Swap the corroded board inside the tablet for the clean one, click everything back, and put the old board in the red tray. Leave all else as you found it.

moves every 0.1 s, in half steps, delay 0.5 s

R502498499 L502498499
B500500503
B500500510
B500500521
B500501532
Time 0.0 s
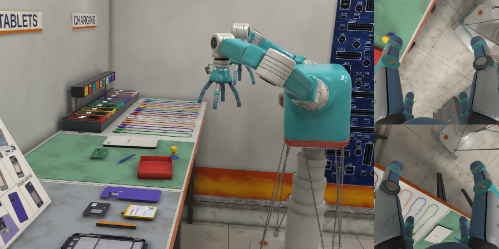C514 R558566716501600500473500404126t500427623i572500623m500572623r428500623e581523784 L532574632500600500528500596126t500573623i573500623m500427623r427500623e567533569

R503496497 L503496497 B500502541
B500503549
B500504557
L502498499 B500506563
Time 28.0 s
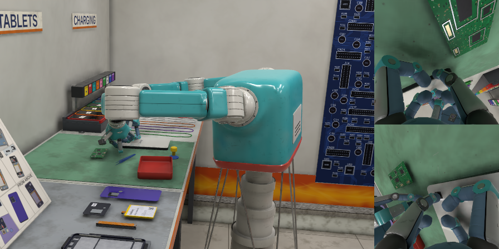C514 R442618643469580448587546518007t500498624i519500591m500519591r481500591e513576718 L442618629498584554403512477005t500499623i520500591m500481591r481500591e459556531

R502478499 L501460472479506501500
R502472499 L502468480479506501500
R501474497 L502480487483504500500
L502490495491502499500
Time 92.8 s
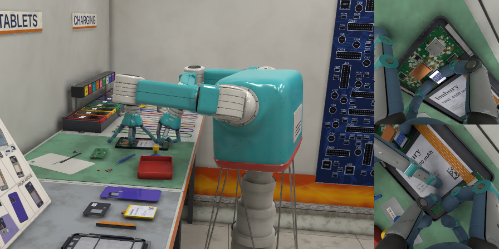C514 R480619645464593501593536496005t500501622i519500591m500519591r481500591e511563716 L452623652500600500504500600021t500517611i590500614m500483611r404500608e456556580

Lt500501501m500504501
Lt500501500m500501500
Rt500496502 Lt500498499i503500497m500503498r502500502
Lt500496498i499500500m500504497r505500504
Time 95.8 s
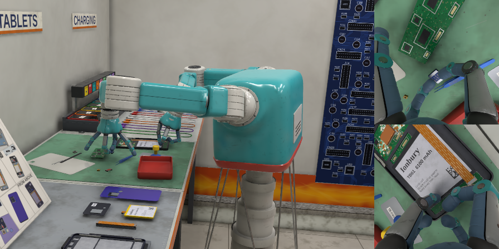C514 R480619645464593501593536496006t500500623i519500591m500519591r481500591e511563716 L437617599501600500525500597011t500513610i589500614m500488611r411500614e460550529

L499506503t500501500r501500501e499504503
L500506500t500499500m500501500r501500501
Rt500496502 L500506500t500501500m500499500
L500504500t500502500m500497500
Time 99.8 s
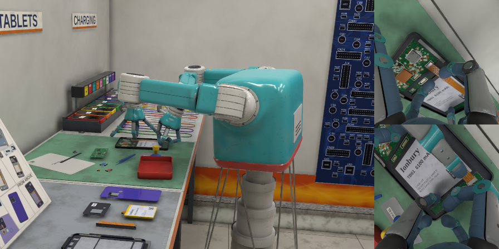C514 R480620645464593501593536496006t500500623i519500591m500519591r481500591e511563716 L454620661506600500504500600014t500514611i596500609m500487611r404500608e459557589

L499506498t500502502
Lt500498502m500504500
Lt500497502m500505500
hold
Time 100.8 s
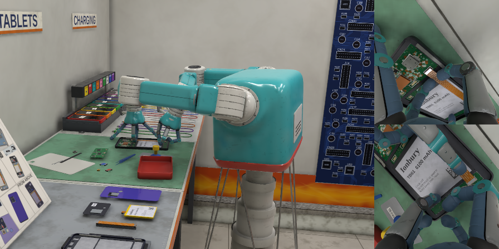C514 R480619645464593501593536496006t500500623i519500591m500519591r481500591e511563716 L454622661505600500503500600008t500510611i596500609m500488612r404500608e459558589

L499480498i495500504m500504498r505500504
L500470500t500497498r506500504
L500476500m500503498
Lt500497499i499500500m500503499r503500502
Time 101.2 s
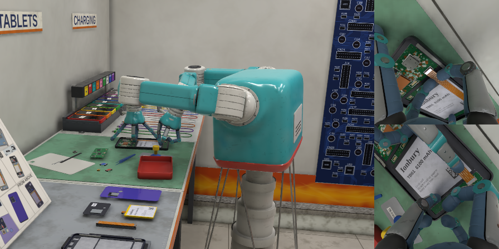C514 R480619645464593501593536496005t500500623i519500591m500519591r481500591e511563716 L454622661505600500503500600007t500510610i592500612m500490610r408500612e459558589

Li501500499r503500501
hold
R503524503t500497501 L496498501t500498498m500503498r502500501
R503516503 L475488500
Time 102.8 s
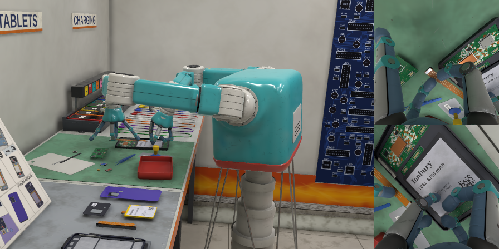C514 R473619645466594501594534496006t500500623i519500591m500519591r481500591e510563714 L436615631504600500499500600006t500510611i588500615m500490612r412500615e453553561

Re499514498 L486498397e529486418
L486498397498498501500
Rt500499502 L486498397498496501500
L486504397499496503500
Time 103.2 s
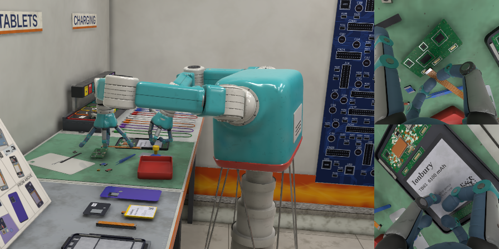C514 R472620645464593501593536496005t500501622i519500591m500519591r481500591e510563714 L432615609503600500496500600006t500510611i589500615m500490611r411500614e456551541

Rt500498502 L486510403
Rt500497503 L490520427500496500500
L493528456500496500500
Rt500496503 L495526480
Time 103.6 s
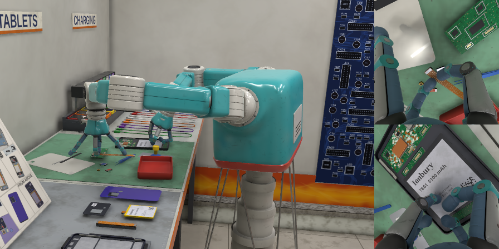C514 R472620645464593501593536496004t500502622i519500591m500519591r481500591e510563714 L429615586502600500493501600006t500510611i589500615m500490611r411500614e463549523

L498518494
Rt500496502 L498512501
L498508501i503500498r499500500
Rt500496502 L498508501i501500499m500501500
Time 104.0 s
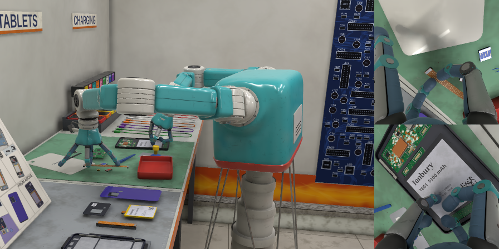C514 R473619645464593501593536496004t500502623i519500591m500519591r481500591e510563714 L427619570501600500491500600006t500510611i589500615m500490611r411500614e469549513

Rt500496502 L498510501t500501500i499500500m500499500r501500500
Rt500495502 Lt500502500i499500501m500497500r501500500
Rt500495503 L500504500t500504500i498500502m500496500
Lt500505500i499500501m500495500r502500502
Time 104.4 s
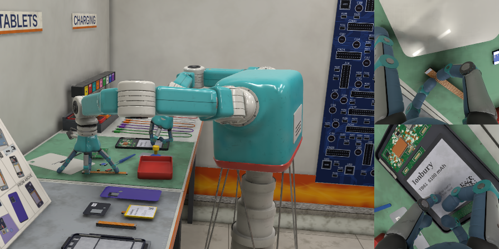C514 R473619644464593501593536496004t500501623i519500591m500519591r481500591e510563714 L427622569501600500491500600006t500510611i589500614m500490611r410500614e469551513

Rt500496503
Lt500502500r503500503
Lr502500501
Rt500495503 Li498500501r503500502
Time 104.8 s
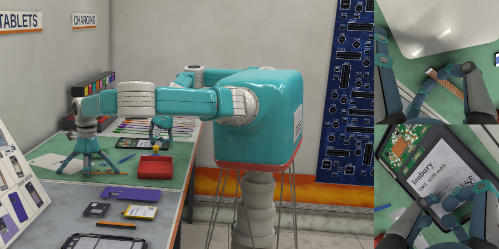C514 R473620644464593501593536496005t500500622i519500591m500519591r481500591e510563714 L426623569501600500491500600010t500511611i591500613m500488611r409500612e469551513

Lr504500502
L500502500i497500503r504500502
L500492500i499500501
L499478504i498500502r502500501
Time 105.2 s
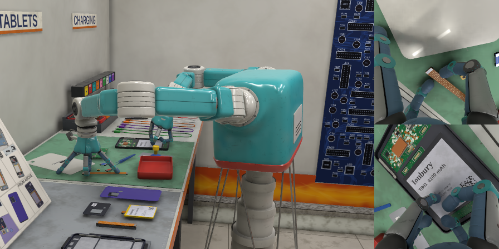C514 R473620644464593501593536496005t500501623i519500591m500519591r481500591e510563714 L426623569501600500491500600017t500515611i590500614m500485611r409500613e469551513

Rt500495504 L502472525i497500502r501500499
L507474551501502502500i502500498r496500497
L512484576500504500500i505500496r494500495e471498544
L514492595499504498500i508500494r493500495e462500562
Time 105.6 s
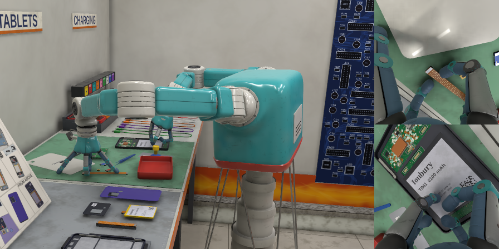C514 R473620644464593501593536496005t500500623i519500591m500519591r481500591e510563714 L427622569502600500491500600018t500515611i589500614m500484611r412500615e469551513

Rt500494503 L514496603499504498500i506500495r490500492
L516500602500504500500i504500497r489500491
L516500602502504499500r492500493
L516498602502504499500i502500498r494500495
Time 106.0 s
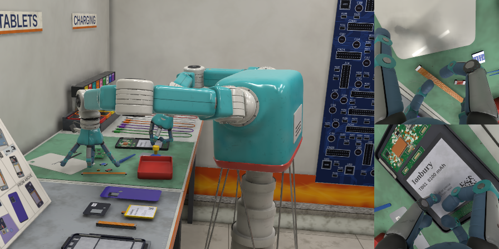C514 R473619644464593501593536496005t500501624i519500591m500519591r481500591e510563714 L429617579501600500492500600018t500515611i589500614m500484611r415500617e466550518

Rt500493503 L516500602500504500500
L516500602500504500500
L516500602499504498500
Rt500494503 L516500600501504497500e493502591
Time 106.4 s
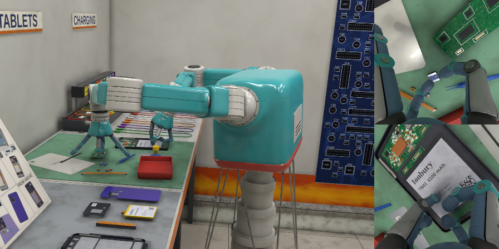C514 R473619644464593501593536496005t500500624i519500591m500519591r481500591e510563714 L433617602502600500495500600018t500515611i595500610m500484611r407500611e458551534

L516498600502504499500
L516498600500504500500
Rt500495503 L516500602500504500500
L517500598502504499500
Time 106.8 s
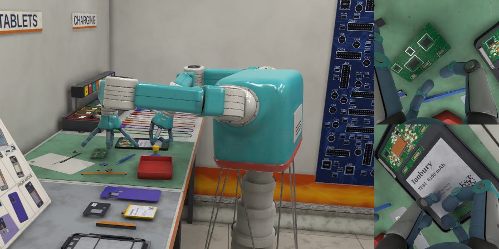C514 R473619644464593501593536496006t500500623i519500591m500519591r481500591e510563714 L437617624502600499498501600018t500515611i596500609m500484611r404500609e454554554

L513502580502504499500
L509504556
L503504528500502500500
hold
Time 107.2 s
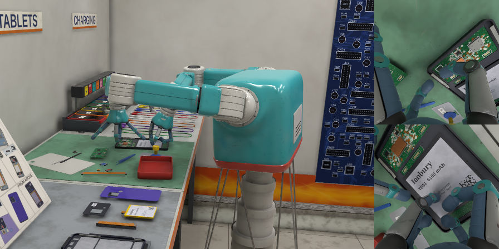C514 R473619644464593501593536496006t500499623i519500591m500519591r481500591e510563714 L441617646503600499501501600018t500515611i596500609m500484611r404500608e455555576

Rt500496503
hold
hold
Rt500496502 L497508499
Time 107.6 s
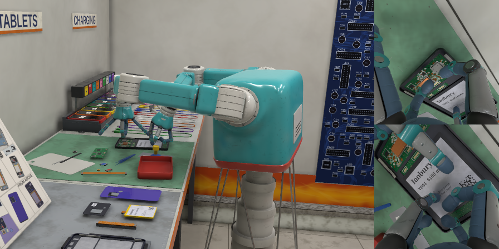C514 R473619644464593501593536496006t500499623i519500591m500519591r481500591e510563714 L444618659503600499504501600018t500515611i596500609m500484611r404500608e459557589

L495518498
L495520498
L496514499
L498510501
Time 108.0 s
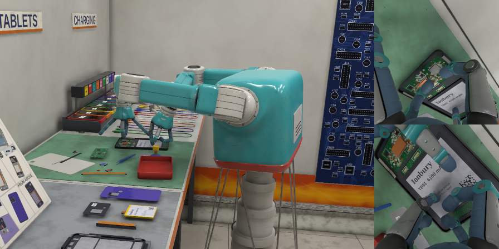C514 R473619644464593501593536496006t500500624i519500591m500519591r481500591e510563714 L444618659503600499504500600018t500515611i596500609m500484611r404500608e459557589

L500506500
hold
hold
Rt500497502 Lt500496501m500504500
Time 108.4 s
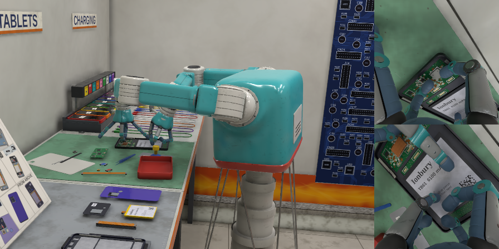C514 R473619644464593501593536496006t500499623i519500591m500519591r481500591e510563714 L443622659503600500504500600018t500515611i596500609m500484611r404500608e459559589

Lm500505500
Lt500496500m500505500
L497502499t500501500
Lt500496497i499500501m500506496r501500501
Rt500498502 Li496500503m500506495r502500502
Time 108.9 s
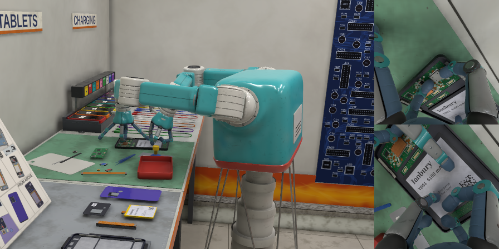C514 R473619644464593501593536496006t500499623i519500591m500519591r481500591e510563714 L443622659503600500504500600016t500515611i596500609m500485611r404500608e459559589

Li495500504r503500503
Li495500504
Lm500506496r503500502
Rt500498501 Li497500502
L500500500
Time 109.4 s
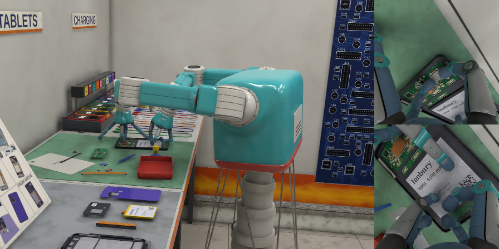C514 R473619644464593501593536496007t500499623i519500591m500519591r481500591e510563714 L443622659503600500504500600013t500514612i595500609m500487612r404500609e459559589

Li498500501r503500502
hold
Lt500495497i498500501m500508495r503500503
Lr503500503
hold
Li499500501r501500500
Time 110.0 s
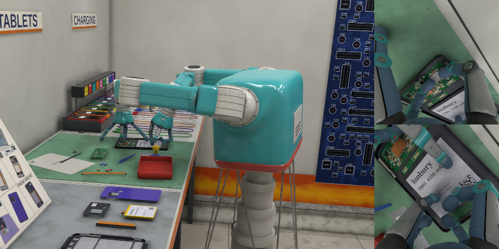C514 R473619644464593501593536496006t500500623i519500591m500519591r481500591e510563714 L443622659503600500504500600013t500513611i589500614m500487611r409500613e459559589

hold
Rt500499501
Lt500494496i498500502m500509494r499500499
L498500501i497500502m500510493
Lt500493495i496500503m500511492
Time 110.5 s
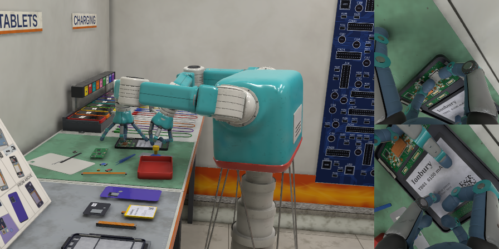C514 R473619644464593501593536496006t500500623i519500591m500519591r481500591e510563714 L443622659503600500504500600013t500513611i588500614m500487611r410500614e459559589

L497498499t500492495i495500503m500512492r499500500
Lt500492494m500513491r501500500
Lt500491494i494500503r501500501
Li495500503m500514490r502500501
Lt500490493m500515489r505500504
Lr504500503
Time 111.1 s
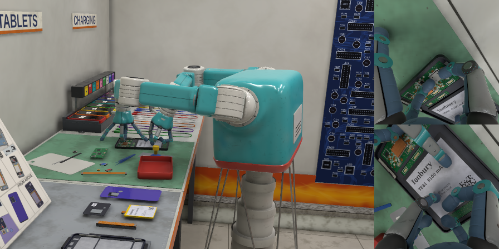C514 R473619644464593501593536496006t500500623i519500591m500519591r481500591e510563714 L443622659504600500504500600013t500513611i588500615m500487611r411500615e459559589

L500498500t500489492i495500503m500516488r505500503
L500492500t500488491m500517487r502500502
L498484501i494500503
L498480501i495500503r503500502
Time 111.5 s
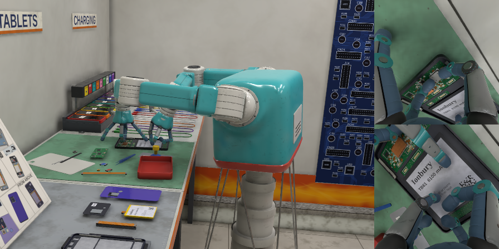C514 R473619644464593501593536496006t500500623i519500591m500519591r481500591e510563714 L443622659503600500504500600013t500513612i585500616m500487611r411500615e459559589

Li495500503
L501494502
hold
hold
